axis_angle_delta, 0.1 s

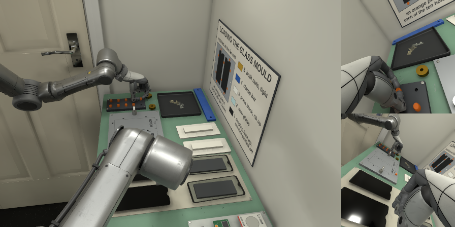R 639 -58 92, 2 12 -99, 17 98 12, 0, tips 22 47 87, 19 51 134, 7 47 80, -11 44 72. L 611 458 2, 7 -4 -100, -91 -41 -5, 0, tips 18 -40 122, 19 -63 123, 7 -48 72, -11 -45 65. Base. Camera 581 -498 611, 14 80 -58, 99 -15 2

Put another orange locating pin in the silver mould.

right position: 0.0 0.0 0.0; gripper: 0.0; thumb: 0.0 0.1 0.0; index: 0.0 0.1 0.1; middle: 0.0 0.0 0.0; ring: 0.0 0.0 0.0
left position: 0.0 0.1 0.4; rotation: -0.13 -0.50 -0.86 0.1; thumb: 0.0 -0.3 0.0; index: 0.0 0.2 0.0; middle: 0.0 0.0 0.1; ring: 0.0 0.0 0.0
base: 0.0 0.0 0.0
